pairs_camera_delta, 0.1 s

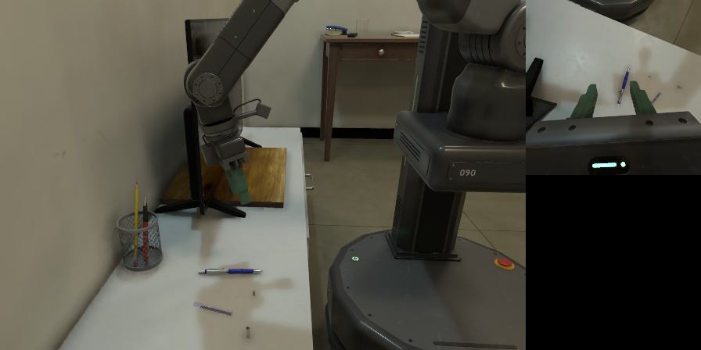R -45 35 751, 25 89 38, 34 28 -90, 49. Camera 481, -1 -92 -39

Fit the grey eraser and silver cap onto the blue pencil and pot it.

position x=-9 y=+55 z=-10 rotation rx=+3.1 ry=+12.9 rz=+5.3
